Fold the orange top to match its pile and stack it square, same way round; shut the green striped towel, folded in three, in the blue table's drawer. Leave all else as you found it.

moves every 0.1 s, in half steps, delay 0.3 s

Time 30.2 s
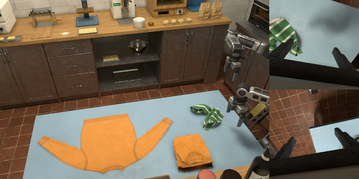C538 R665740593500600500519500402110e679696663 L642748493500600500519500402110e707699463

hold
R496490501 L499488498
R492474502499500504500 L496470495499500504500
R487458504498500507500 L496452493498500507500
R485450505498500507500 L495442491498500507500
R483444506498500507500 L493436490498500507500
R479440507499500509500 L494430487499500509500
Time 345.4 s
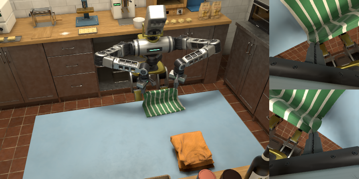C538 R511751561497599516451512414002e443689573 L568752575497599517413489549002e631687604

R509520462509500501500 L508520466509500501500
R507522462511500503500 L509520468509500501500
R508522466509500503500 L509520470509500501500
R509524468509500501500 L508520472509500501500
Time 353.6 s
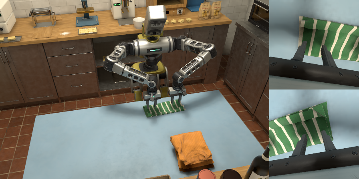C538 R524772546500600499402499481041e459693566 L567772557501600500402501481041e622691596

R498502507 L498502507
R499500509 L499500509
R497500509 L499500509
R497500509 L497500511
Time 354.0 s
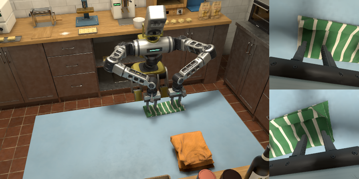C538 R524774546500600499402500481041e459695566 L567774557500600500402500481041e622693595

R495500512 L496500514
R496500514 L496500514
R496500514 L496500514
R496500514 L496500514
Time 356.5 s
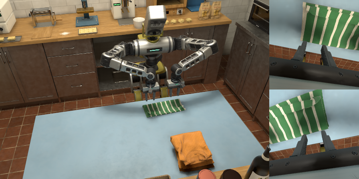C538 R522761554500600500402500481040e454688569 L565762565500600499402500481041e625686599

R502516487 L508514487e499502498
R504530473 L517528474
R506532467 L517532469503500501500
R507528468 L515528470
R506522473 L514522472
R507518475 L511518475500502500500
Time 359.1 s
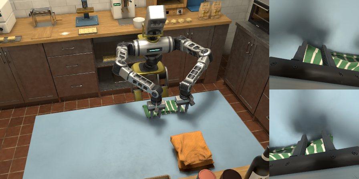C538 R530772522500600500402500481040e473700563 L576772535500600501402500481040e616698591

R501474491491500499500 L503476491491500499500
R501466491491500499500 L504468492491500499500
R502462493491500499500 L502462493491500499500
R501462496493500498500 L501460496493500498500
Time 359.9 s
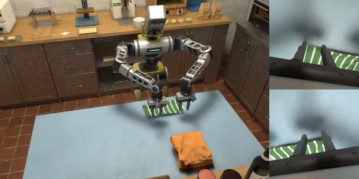C538 R531763518502600491402500481040e472695564 L577763531501600491402500482040e617693593

hold
B494500500
B482500500
B468500500
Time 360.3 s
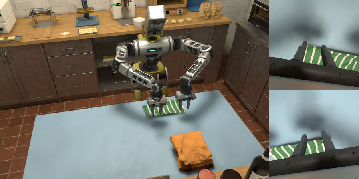C538 R531762518502599490402500481040e472694564 L577762530502599490402500481040e617692593

B456500500
B447500500
B442500500
B439500500
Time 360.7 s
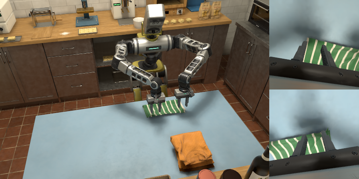C538 R529762527501600490402500481040e471694571 L575762540502600491402500481040e616692600

B439500500
B442500500
B448500500
B457500500
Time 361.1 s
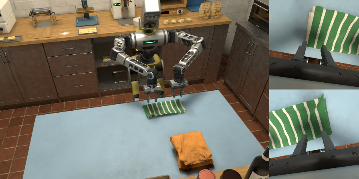C538 R525762553502599490402500481040e466694596 L570762566502600490402500482040e611692625

B468500500
B481500500
hold
hold
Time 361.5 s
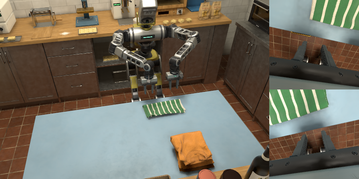C538 R521762573502599490402500481040e462694619 L566761585502599490402500481040e607692648

hold
hold
hold
hold
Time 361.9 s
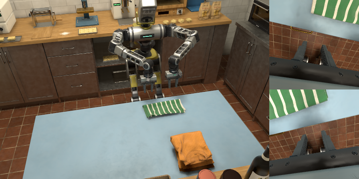C538 R520762577502599490402500481040e461694624 L566762590502600490402500481040e606692652

hold
L504500507497506497500
L507500515492512496500
L509500520490516495500
L507500523490520495500
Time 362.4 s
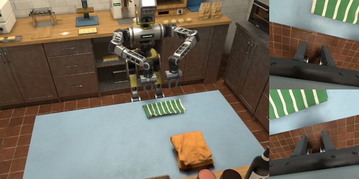C538 R520762577502599490402500481040e461694624 L566762590502599490402500482040e606692652

L509502522488522495500
L512502524487522494500
L512502525487522492500
L512504525487524492500
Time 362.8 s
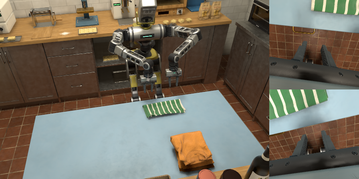C538 R520762577502599490402500481040e461694624 L567762595504598482400503495040e611690656

L512506525485526492500
L512506525485528492500
L514506525484528490500
L516508522484530490500
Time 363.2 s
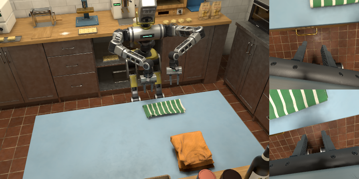C538 R520762577502599490402500481040e461694624 L570762600506595471401510513040e618688661

L515508520484530490500
L516510516482530491500
L517510513482530491500e526504529
L516512512484532490500e526508529
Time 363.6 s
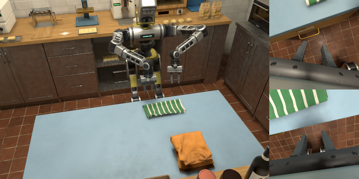C538 R520762577502599490402500481040e461694624 L573764606504591458408520533040e625688667

L518512509484532488500e534526533
L520516508486530488500e534536533
L517520507485530486500e526536527
L516524505485530486500e527542531
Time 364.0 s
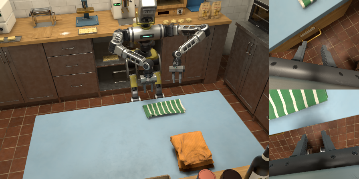C538 R520762577502599490402500481040e461694624 L577766608499584446420532550040e631689674

L518530505486530488500e526550536
L518532505487530487500e524546536
L516532505487528487500e519542534
L516534505486528488500e517538532
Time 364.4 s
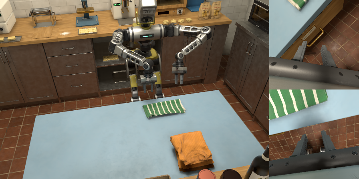C538 R520762577502599490402500481040e461694624 L581771610494578437437546563040e637698681

Re500500500 L516536505486526490500e515536533
L514536504488524489500e512534530
L514536504488524489500e509532529
L512534505489524491500e507532529
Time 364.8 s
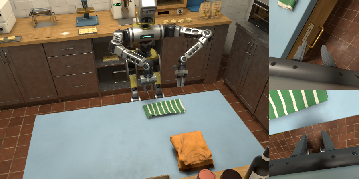C538 R520762577502599490402500481040e461695624 L584779611487572432457558569040e642707688

L511532503491520492500e507542534
L511530503491518492500e503550537
L509528503491518492500e500546534
L509524501494514494500e500534525
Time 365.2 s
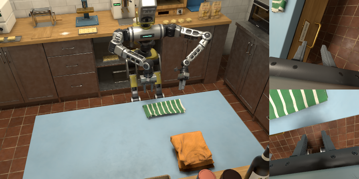C538 R520762577502599490402500481040e461694624 L587785612480567429472566570040e644715695

L504514501497508497500e498520513
hold
hold
hold
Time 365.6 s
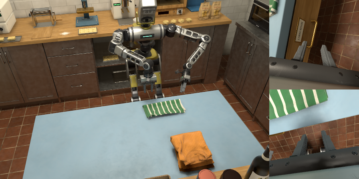C538 R520762577502599490402500481040e461694624 L589792612475564428486571569040e644724702

L493516485500500500497
L488528470500500500495
L486532464
L487530466500500500497e481534475
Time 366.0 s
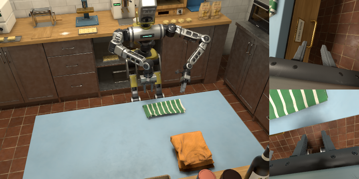C538 R520762577502599490402500481040e461694624 L589792612474564428486572568040e644725702

L488528470e481536481
L489526472500500500497e480534483
L490524474e480532483
L490524476e481530485
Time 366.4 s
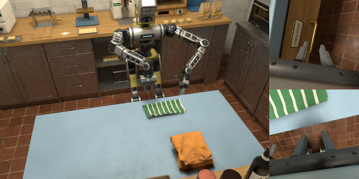C538 R520762577501599490402500481040e461694624 L586799604474564428487572569032e640731696

L491520478e481526487
L491516480e484520488
L493516483e486518488
L494516483499500498497e486516490
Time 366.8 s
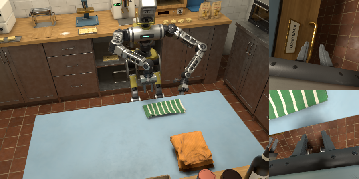C538 R520762577501599490402500481040e461694624 L584805599474564428487572569029e636738692

L495514485e484516490
L496514487e487514492
L494512487e487514494
L494510489e488514495
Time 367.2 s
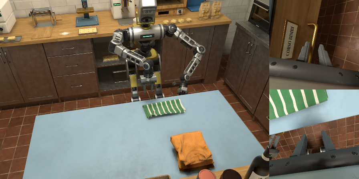C538 R520762577502599490402500481040e461694624 L582808595474564428487572568026e633742689

L497506490e491512497
L500506494500500500493e493508498
L501502496e497504499
L499498498500500500493
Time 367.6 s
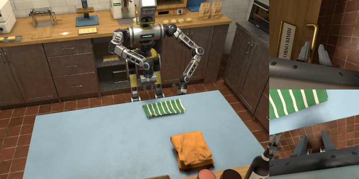C538 R520762577502599490402500481040e461694624 L581811592474564428487572568026e630745688

L499496498
hold
hold
L498500501500500500496
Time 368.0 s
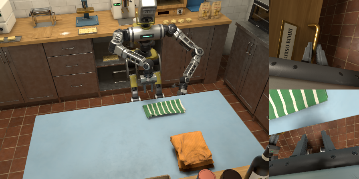C538 R520762577502599490402500481040e461694624 L581811591475564428487572568012e629746687

hold
L499502503
hold
L499502503502502499497
hold
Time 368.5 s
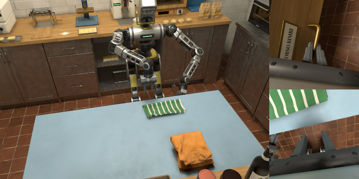C538 R520762577502599490402500481040e461694624 L581810591475564427487572568010e629746687

L499502503500500500495
hold
hold
hold
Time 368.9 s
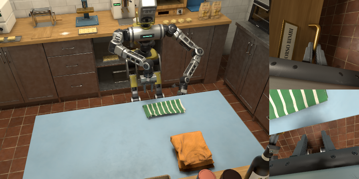C538 R520762577502599490402500481040e461694624 L581810591474564428486572568010e629746687

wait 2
L499502504
L498502507
L497502509
L496502514
L495502518502502499500
L496502520
L495502525
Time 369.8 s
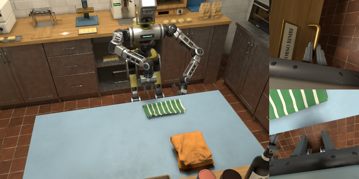C538 R520762577501599490402500481040e461694624 L581810591475564427486572568010e629747688

L495502529
L493502532
L492502534
L493502538
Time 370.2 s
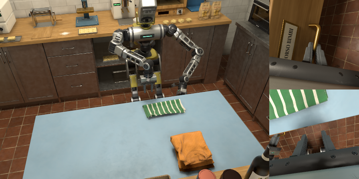C538 R520762577502599490402500481040e461694624 L581810594475564427486572568010e630747690

L492502540
L491502543
L491502543
L491502543
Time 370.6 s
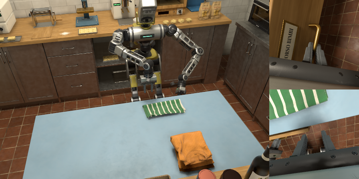C538 R520762577502599490402500481040e461694624 L580810599475564427486572568010e631748694

L491502543
L491502543
L491502543
L490502541
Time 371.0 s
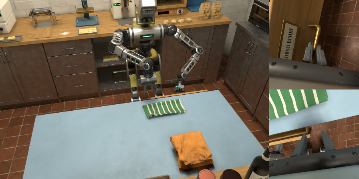C538 R520762577502599490402500481040e461694624 L578810606475564427486572568010e632750701

L490502541
L491502543
L491502543
L491502543
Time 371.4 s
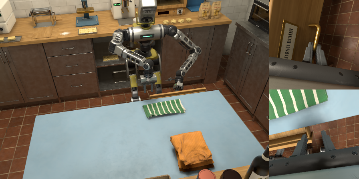C538 R520762577502599490402500481040e461694624 L577810614475564427486572568010e630755711

L492502540
L491502538
L493502536
L493502532
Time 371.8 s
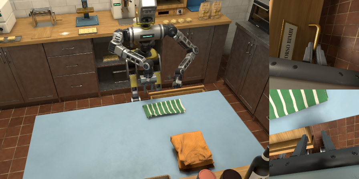C538 R520762577502599490402500481040e461694624 L575810622475564427486572568010e627759721

L494502527
L495502523
L495502518
hold
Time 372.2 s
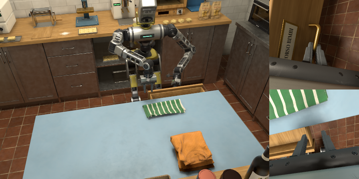C538 R520762577502599490402500481040e461694624 L574810627475564427486572568010e623762729

hold
hold
L497502511
L497502516
L495502518
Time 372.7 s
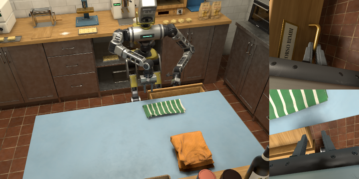C538 R520762577502599490402500481040e461694624 L574810629475564427486572568010e621762732

L494502521
L494502521
L496502520
L496502520
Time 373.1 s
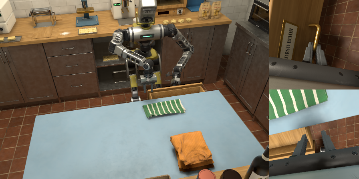C538 R520762577502599490402500481040e461694624 L574810630475564427486572568010e621763733

L496502520
L496502520
L496502520
L496502520
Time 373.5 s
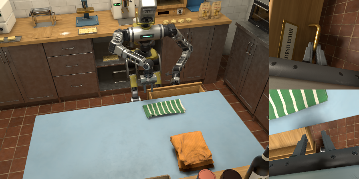C538 R520762577502599490402500481040e461694624 L573810633475564427486572568010e619763737

L495502518
L496502520
L496502520
L496502520
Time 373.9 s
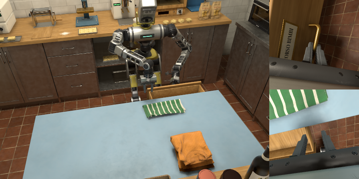C538 R520762577502599490402500481040e461694624 L573810635475564427486572568010e617763740

L496502520
L496504520
L496504520
L496504520
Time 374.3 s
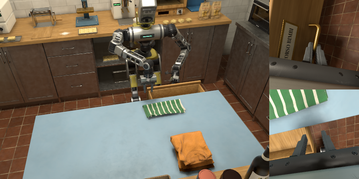C538 R520762577502599490402500481040e461694624 L572810638475564427486572568010e615763743

L496504520
L496504520
L496504520
L496504520
